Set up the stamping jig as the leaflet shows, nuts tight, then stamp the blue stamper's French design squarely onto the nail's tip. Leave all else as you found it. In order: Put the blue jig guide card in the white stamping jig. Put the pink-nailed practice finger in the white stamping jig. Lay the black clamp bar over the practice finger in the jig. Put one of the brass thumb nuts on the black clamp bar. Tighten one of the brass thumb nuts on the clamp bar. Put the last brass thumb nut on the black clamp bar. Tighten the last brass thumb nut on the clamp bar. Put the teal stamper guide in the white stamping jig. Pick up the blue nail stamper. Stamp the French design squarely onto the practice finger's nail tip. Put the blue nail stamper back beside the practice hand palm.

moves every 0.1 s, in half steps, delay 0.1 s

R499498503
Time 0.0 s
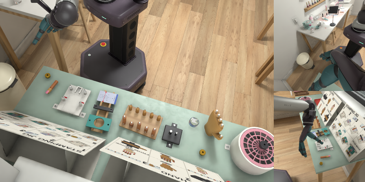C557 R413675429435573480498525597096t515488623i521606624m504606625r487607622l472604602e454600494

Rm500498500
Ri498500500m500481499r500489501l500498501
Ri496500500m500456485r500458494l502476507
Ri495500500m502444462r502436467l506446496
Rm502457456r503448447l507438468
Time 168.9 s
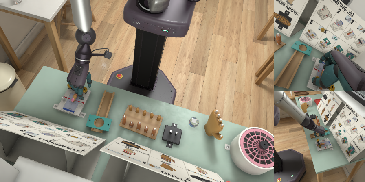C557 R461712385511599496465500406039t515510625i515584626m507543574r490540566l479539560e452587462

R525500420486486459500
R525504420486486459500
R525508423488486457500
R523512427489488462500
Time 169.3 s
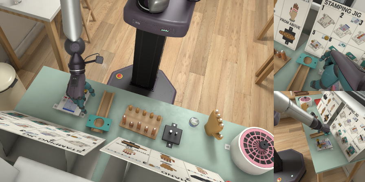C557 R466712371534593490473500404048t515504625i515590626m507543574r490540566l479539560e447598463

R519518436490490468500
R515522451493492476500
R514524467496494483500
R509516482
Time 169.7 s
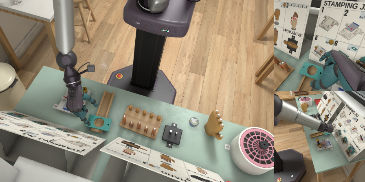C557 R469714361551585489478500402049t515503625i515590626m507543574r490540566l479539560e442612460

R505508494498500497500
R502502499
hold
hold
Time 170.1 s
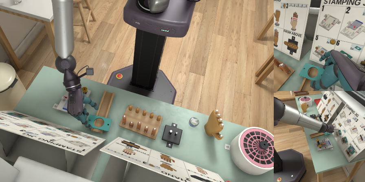C557 R470716359553584488479500402049t515503625i515590626m507543574r490540566l479539560e442616458

R518506498i500499500
R530516494t500505500i500494500m500500499r500500498l500500499
R534530494501500502500t500502500i500499500m499500500r499500500l501500500
R525542495t500505500i500495500r500500499
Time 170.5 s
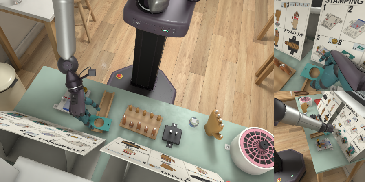C557 R473718358553584488479499402045t515505625i515587626m507543574r490540566l478539559e441617458

R515544497t500499500i500502500r500500501
R507540500500502500500
R504526502
hold
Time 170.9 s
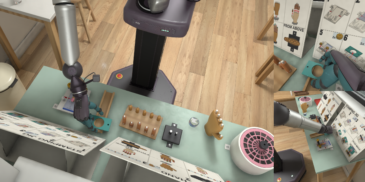C557 R475725358553584488478500402045t515506625i515587626m506543574r490540566l479539560e441623456

hold
Rt500504500i500495500
Rt500510500i500489500
Rt500510500i500489500
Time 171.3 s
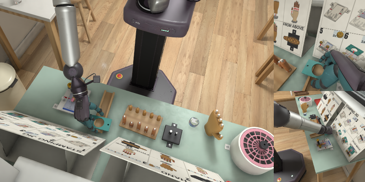C557 R475726358553584488478500402043t515507625i515585626m506543574r490540566l479539560e441625456

Rt500510500i500495500
Rt500500499
Rt500505499i500492499m501500498r500500498l500500499
Rt501510499i501486498m501500497r500500497l500500497
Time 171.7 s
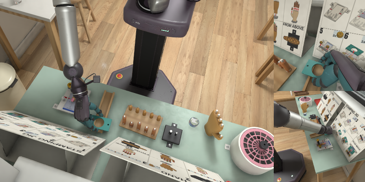C557 R475726358553584488478500402035t515512624i515581626m506543574r490540566l479539560e441625456

Rt501513499i501486498
Rt501516499i501485498m500500497r500500497l501500497
Rt501516498m500500497r500500497l501500497
Ri502485498m500500497
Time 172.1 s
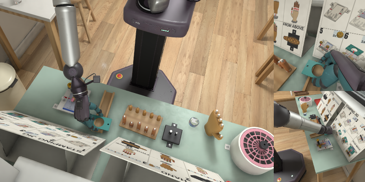C557 R475726358553584488478500402034t515512624i515578625m507543570r490540563l479539556e441625456

Rm500500497r500500497l500500498
Ri502484498m500500497r500500497l500500498
hold
Rm500500497r500501497l500501498
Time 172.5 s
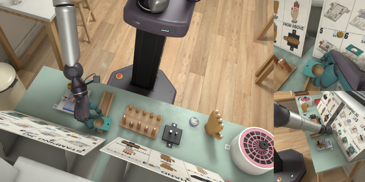C557 R475726358553584488478500402034t515513624i515578625m507544567r491540559l479539553e441625456

R501496502
R500490500
R500480500m500501498r499501499l500501499
R503470501
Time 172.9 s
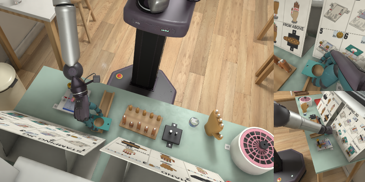C557 R475725358553584488478500402034t515513624i515578625m507544564r491541557l479540552e441624456

R495454506
R482436517r500502499l500501500
R457428536500502500500
R430436557500506500500e510434561
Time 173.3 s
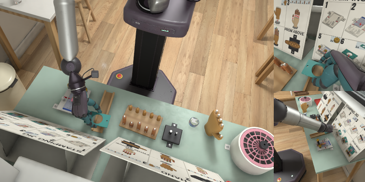C557 R473717359553584488478500402034t515513624i515578625m507545563r490542556l478541551e441618457

R406456576500508500500e508454576
R393476585500510500500
R393496587500510500500
R400514580500508500500
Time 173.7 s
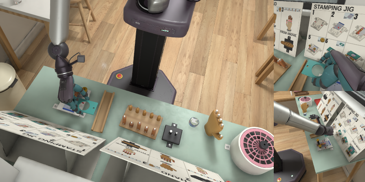C557 R458710371552584485473500404034t515513624i515578625m507545563r490543556l478542551e443610469

R421528566500506500500
R445536544500504500500
R472532526
R487520513
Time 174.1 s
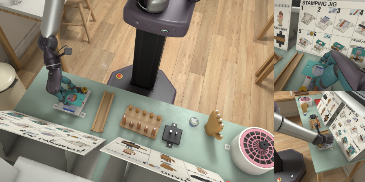C557 R445715380552584483470500405034t515513624i515578625m507545563r490543556l478542551e443613478

hold
hold
hold
hold
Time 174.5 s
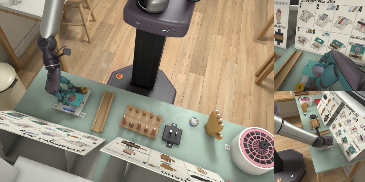C557 R444717382552584483470500405034t515513624i515578625m507545563r490543556l478542551e442615479

R503500501
R501504502499500498500
R501510502
R500512500
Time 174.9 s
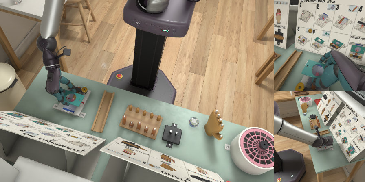C557 R444717382552584483470500405034t515513624i515578625m507545563r490543556l478542551e442616479

R503512501499500498500
R503512501
R503512501
R501512502
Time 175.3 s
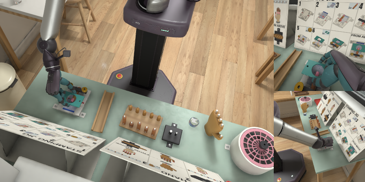C557 R444720381553583483470500405034t515513624i515578625m507545563r490543556l478542551e442618479

R501512502
R501508502
hold
hold
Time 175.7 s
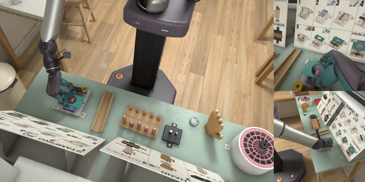C557 R444722381553583483470500405034t515513624i515578625m507545563r490543556l478542551e442620479

hold
Rt500510499i501489499
Rt500503500i500497500
Rt500499500i500501500
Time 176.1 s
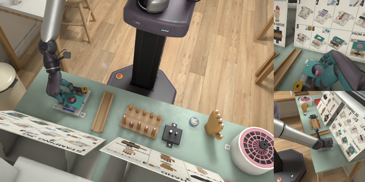C557 R444722381553583483470500405034t515513624i515579626m507545563r490543556l478542551e441620479

Rt500497500i500503500
Rt500495500i500506500m500500501
Rt500492500i500508500m500499505r500499502l500500503
Rt500496500i500506500m500499506r500498506l501498505
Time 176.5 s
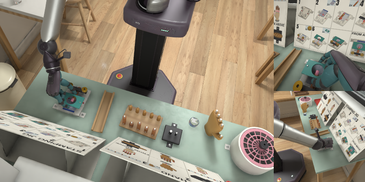C557 R444722382553583483470500405041t515509624i515584626m507544563r490543556l478542551e442620479

Ri500502500m500500506r500498504l500499503
Rm500500506r500498506l501498505
Rm500500505r500499505
Rm500500504
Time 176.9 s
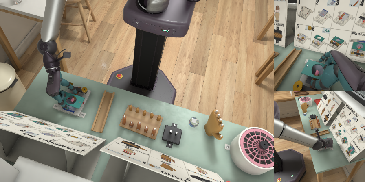C557 R444722382553583483470500405045t515506624i515587626m507544571r490540562l479540557e442620479

Rl500500502
Rr500500501
hold
hold
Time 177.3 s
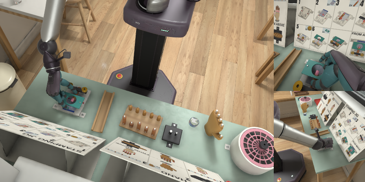C557 R444722382553583483470500405045t515506624i515587626m507544574r490540565l479539559e442620479

R503488501
R504470499t500501500i500501500
R523452499499504503500t500503500i500498500
R554442495501510504500t500508500i500493500m500500498r500500498l500500498
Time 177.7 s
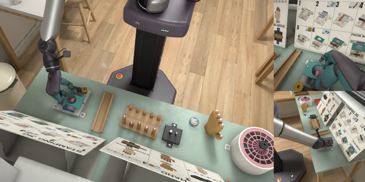C557 R444719381553583483470499405045t515506624i515588626m507544574r490540566l479539559e442619479

R585446490503518508500t500502500i500499500m499500500r500500501l501500500
R606458489505530511500t500507500i500494500m500500499r500500499l500500499
R612470487507538514500t500498500i500502500m500500501r500500501l500500501
R608478487508542516500t500499500i500500499m500500501
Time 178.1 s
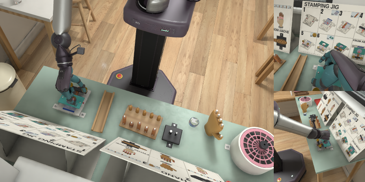C557 R457711379546586478459499409036t515512624i515583626m506544573r490540565l479539559e444609481

R600484483508544516500
R590486475511546517500
R581490462513546515500e497490386
R573492451515546514500
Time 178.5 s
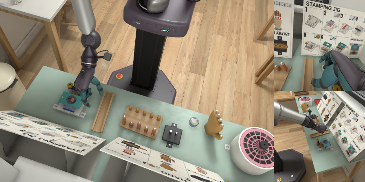C557 R473709375533591473437499422039t515510624i515584625m506544574r490540566l478539559e445604474

R574494449515544514500
R582494457515544514500e523510335
R592494472516546513500e533520335
R602496486517546510500e544530337
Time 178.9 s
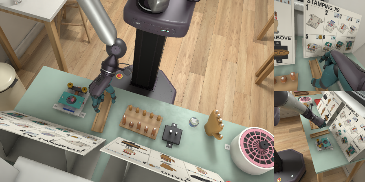C557 R484708367519595474419500441039t515510624i515584625m506544574r490540566l478539559e446604451

R603496503518546509500e554534345
R602498518518544509500e562538356
R597498526518544509500e567542367
R595498525519546507500e572548378
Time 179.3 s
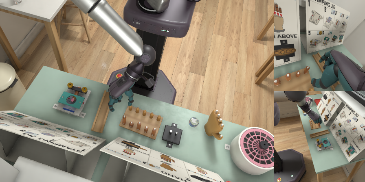C557 R500707368508598480407500463039t515510624i515584625m506544574r490540566l478539559e453609425

R592498518521546505500e575550389
R588500508519546504500e583542398
R585502498521546503500e595518404
R584502492520546501500e603492413
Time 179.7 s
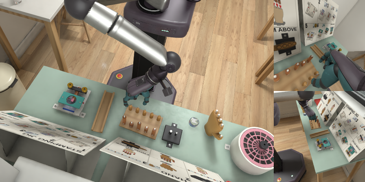C557 R515707371501599489401500489039t515510624i515584625m506544574r490540566l478539559e465616407

R583502490519544499500e608476424
R581500488519544499500e602480436
R580500487519546497500e597484447
R580502487518546495500e588494455
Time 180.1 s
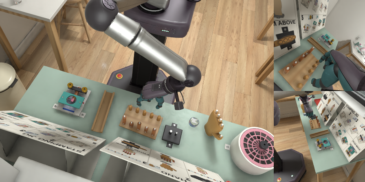C557 R528708370499600500401499514039t515510624i515584625m506544574r490540566l478539559e482614393

R580504487517546493500e573512462
R579504488517544493500e565522468
R579506488519544492500e567518471
R579506488518544490500e561520476
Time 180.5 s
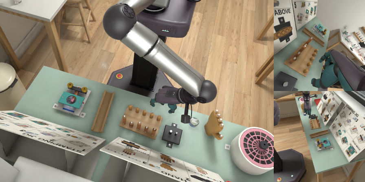C557 R542709368504599510408499539039t515510624i515584625m506544574r490540566l478539559e495615387

R579506488517546489500
R579508488514546488500
R580512489514546488500
R581514491513544487500
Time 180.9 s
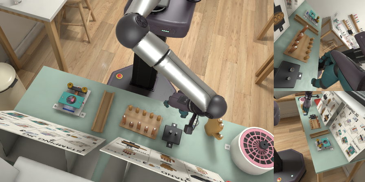C557 R555710365513598517421499562039t515510624i515584625m506544574r490540566l478539559e505619383

R581518491513542487500
R578522491510538486500
R566526491509532489500
R552528494504522492500
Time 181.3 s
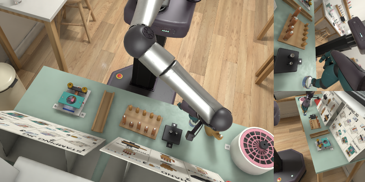C557 R569713364524595520438499578039t515510624i515584625m506544574r490540566l478539559e511628381

R532524498
hold
R506506501499502498500
hold
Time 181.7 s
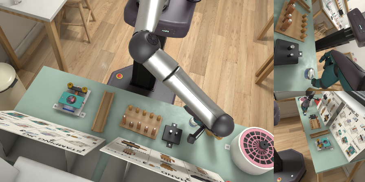C557 R575717363527594519444499583039t515510624i515584625m506544574r490540566l478539559e514633380

hold
hold
hold
hold
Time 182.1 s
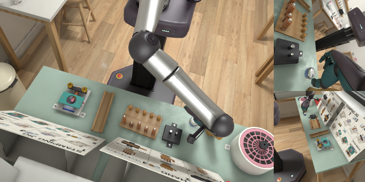C557 R575717363528594519444500583039t515510624i515584625m506544574r490540566l478539559e514633380

R498498504
hold
R497498502
R497498502
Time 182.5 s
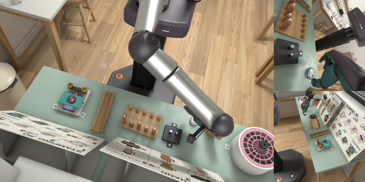C557 R575717363528594519444500583039t515510624i515584625m506544574r490540566l478539559e514633380

hold
hold
R499498503502500499500t500501500i500499501
R501500502504500495500
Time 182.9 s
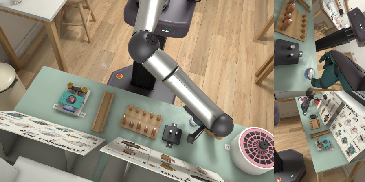C557 R575717363528594519444500583039t515510624i515584625m506544574r490540566l478539559e514633380

R502502499508500487500i500498500
R503506498513500479500t500505500i501494500m500500499
R505508497519500470500t499500500i500500499m500500501
R508510494522500468500t500505500i500496500m500500499
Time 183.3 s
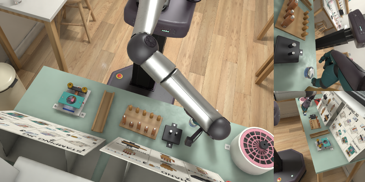C557 R575718363535591524444500583035t515513624i515580625m506544574r490540566l478539559e513635380

R507514496522500468500t500499500i500502500m500500501
R505526497515500475500
R503540498510498483500i500502500
R501546502
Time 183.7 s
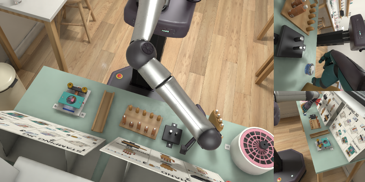C557 R577721362549581534444500583035t515513624i515581625m506544575r490540566l478539559e513643381

R501544502502500496500
R499528503
hold
hold
